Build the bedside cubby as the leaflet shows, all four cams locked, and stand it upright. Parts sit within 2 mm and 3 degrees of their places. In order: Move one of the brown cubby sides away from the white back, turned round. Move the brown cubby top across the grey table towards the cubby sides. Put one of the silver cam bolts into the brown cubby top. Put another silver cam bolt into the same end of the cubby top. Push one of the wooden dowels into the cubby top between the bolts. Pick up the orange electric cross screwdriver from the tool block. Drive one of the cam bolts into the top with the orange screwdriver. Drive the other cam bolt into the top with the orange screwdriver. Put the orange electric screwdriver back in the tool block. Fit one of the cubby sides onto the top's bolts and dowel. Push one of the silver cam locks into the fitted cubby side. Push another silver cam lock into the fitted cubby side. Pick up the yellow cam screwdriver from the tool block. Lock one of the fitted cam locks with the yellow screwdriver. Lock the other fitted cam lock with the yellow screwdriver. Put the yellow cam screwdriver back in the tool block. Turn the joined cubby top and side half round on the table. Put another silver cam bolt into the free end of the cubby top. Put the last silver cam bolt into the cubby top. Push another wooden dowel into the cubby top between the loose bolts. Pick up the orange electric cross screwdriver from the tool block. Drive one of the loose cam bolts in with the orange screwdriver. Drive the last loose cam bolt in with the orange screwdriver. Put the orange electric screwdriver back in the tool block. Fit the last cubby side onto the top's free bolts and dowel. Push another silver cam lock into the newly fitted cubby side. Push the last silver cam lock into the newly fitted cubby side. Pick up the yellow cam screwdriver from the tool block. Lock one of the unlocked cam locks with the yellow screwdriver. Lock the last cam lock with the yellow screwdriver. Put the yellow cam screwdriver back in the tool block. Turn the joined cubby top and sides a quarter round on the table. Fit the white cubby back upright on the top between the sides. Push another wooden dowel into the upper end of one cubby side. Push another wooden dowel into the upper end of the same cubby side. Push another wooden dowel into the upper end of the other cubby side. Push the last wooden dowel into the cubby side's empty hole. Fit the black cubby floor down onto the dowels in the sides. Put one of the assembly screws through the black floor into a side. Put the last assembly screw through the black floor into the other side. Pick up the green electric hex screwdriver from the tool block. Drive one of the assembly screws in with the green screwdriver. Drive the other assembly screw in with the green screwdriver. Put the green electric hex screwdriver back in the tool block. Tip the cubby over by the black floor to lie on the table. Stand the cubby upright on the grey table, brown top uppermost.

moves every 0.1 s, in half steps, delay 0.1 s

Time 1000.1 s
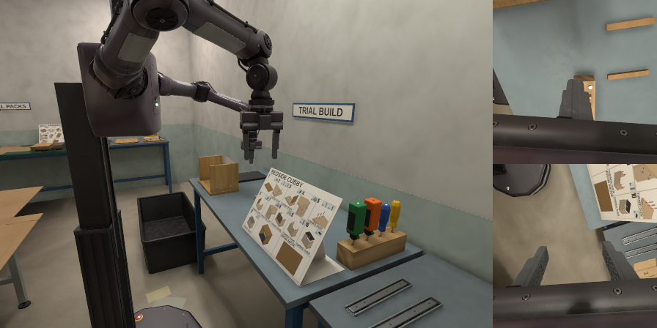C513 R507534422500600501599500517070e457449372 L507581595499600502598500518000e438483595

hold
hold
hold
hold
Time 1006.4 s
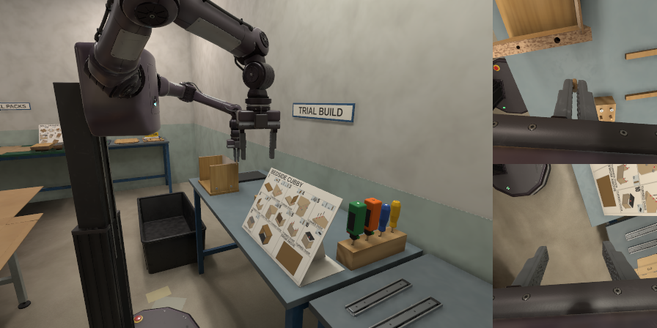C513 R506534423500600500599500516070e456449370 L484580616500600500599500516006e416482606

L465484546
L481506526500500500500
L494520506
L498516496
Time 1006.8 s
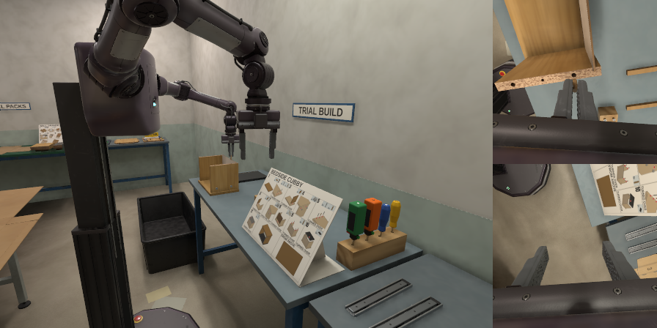C513 R506534423500600500599500516070e456449370 L476578627500600500599500516006e410481607

hold
L497498498500500500500
hold
hold
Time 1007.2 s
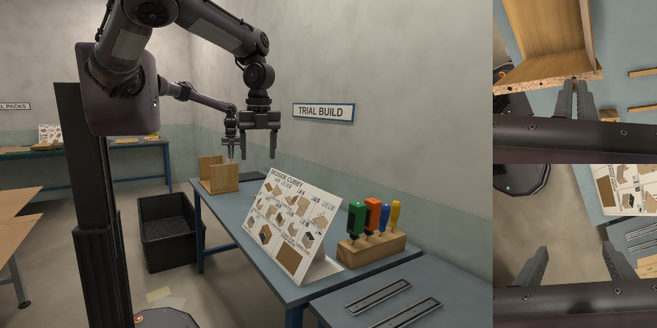C513 R506534423500600500599500516070e456449370 L476580626500600500599500516006e410481607

hold
hold
L501498496e511494498
L502498494
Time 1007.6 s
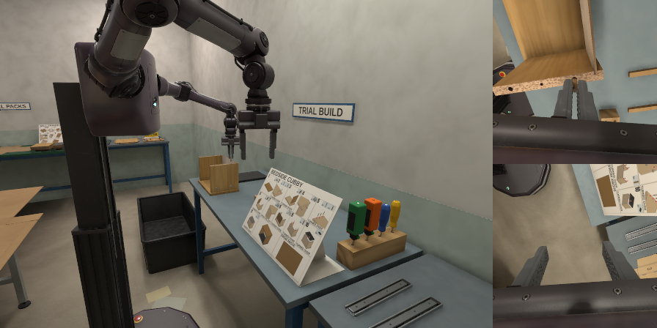C513 R506534423500600500599500516070e456449370 L476580627500600500599500516006e410481607

hold
hold
hold
L497502498
L496508495
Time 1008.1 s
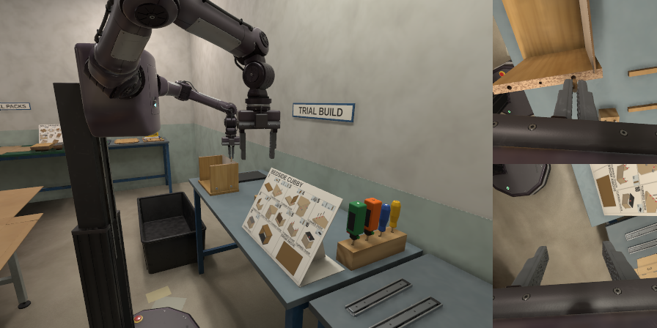C513 R506534423500600500599500516070e456450370 L477580626500600500599500516006e411480607

L496510495
L498510496
L497508498
L497506498
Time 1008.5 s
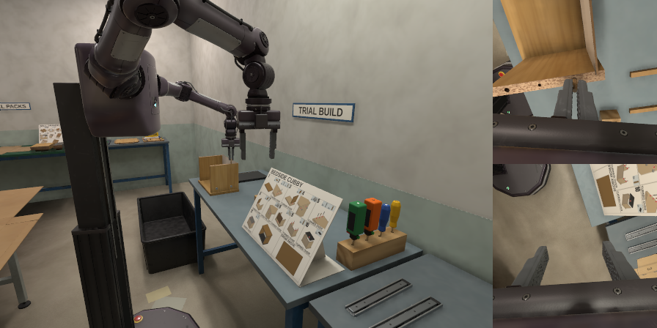C513 R506534423500600500599500516070e456450370 L477582626500600500599500516006e411481607

L497506498
L497506498
hold
hold
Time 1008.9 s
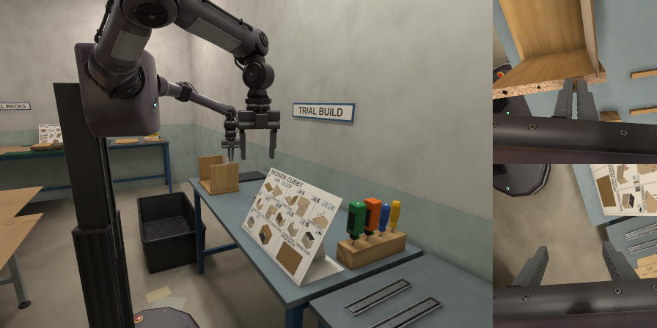C513 R506534422500600500599500516070e456450370 L476584626500600500599500516006e412482607

L498508499
L498514499
L498516499
L498520499
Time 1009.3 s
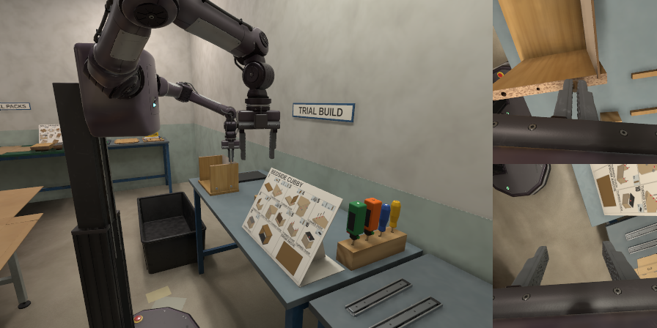C513 R506534422500600500599500516070e456450370 L476585626500600500599500516006e412482607

L498522499
L498522499
L498518499
hold
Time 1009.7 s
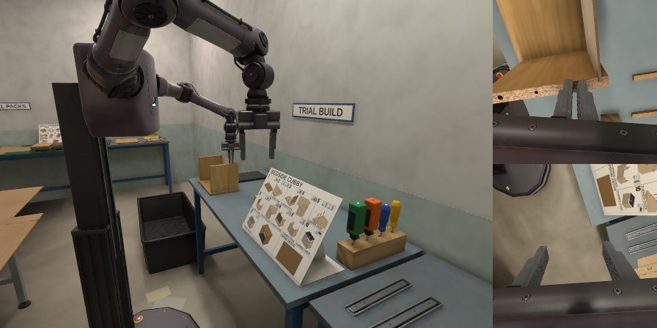C513 R506534422500600500599500516070e456450370 L476587626500600500599500516006e414483606

L498514499
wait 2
L498506499
L498502499500500500516
L498500499
hold
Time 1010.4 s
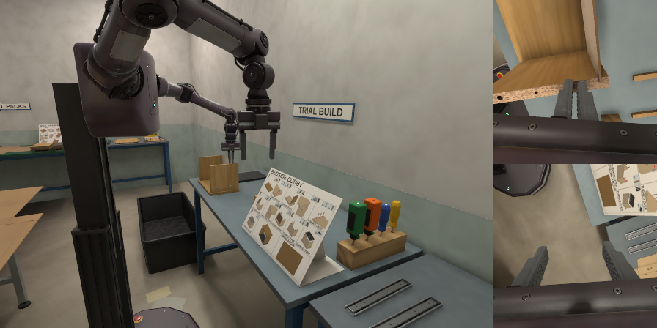C513 R506534422500600500599500516070e456450370 L476587626500600500599500516006e413483606

hold
hold
L498498496
L498494496
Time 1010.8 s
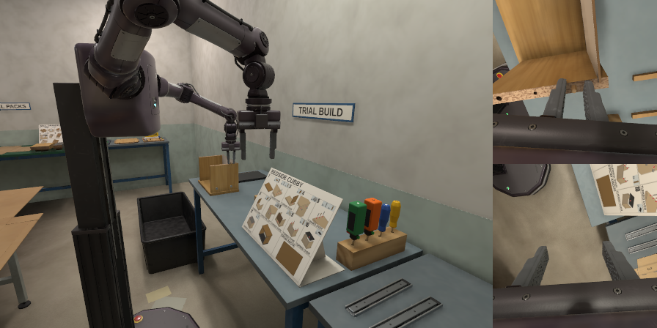C513 R506534422500600500599500516070e456450370 L477588626500600500599500516022e413483606

L497476498
L497460498
L498470496
L497488498
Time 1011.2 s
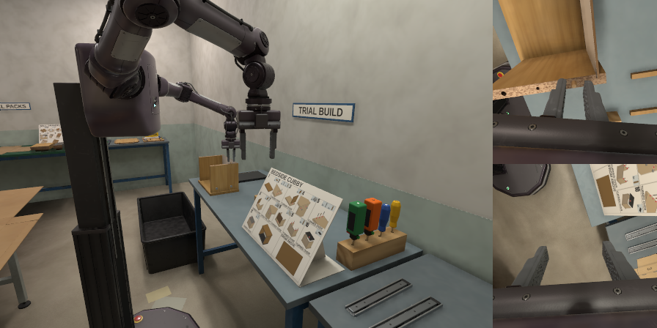C513 R506534423500600500599500516070e456450370 L476583626500600500599500516022e411482607

hold
hold
B500499500
B503494503
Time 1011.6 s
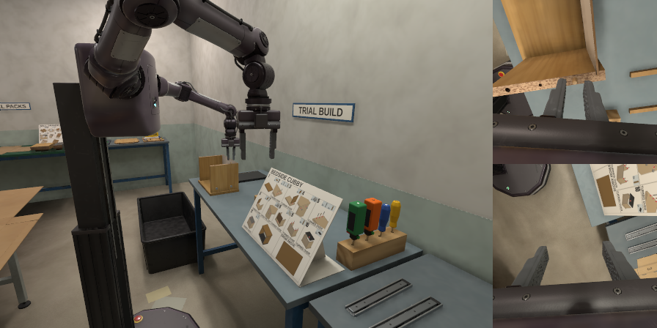C513 R506534423500600500599500516070e456450370 L476582626500600500599500516022e411481607

B508484509
B514473517
B520464523
B524456527
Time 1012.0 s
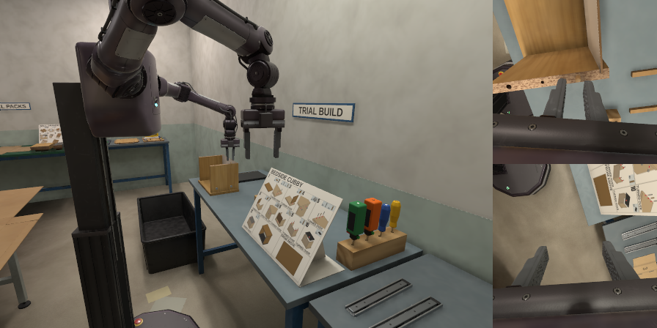C513 R511533421500600500598500518070e463450366 L475582623500600499598500519022e412481602

B527450530
B530446533
B531446534
B530447534
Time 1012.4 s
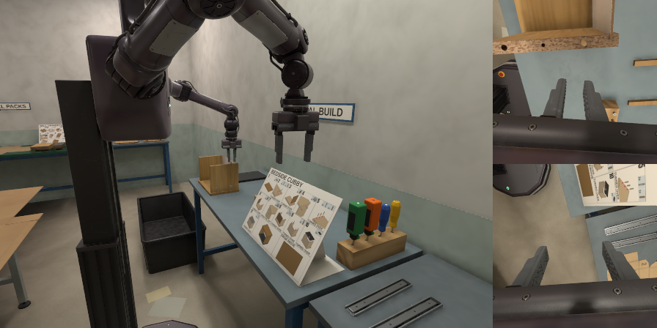C513 R535534412500600500596500528070e496450352 L479582609500600500596500529022e417482580

B528449532
B525454529
B521461524
B517470519
